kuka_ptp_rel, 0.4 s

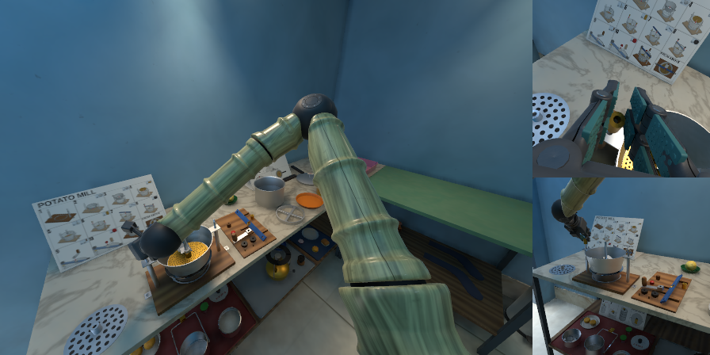R joints 125 23 55 127 38 50 106, 695 91 219, 73 37 -58, 45 -89 0, 18. Torso joints 574. Camera 129 -47 674, 77 -46 -44, -51 -86 0

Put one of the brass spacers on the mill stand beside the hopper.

PTP_REL {A1 -1.01, A2 -0.12, A3 -0.10, A4 0.15, A5 -1.25, A6 0.65, A7 0.61}
GRIP(0.5)
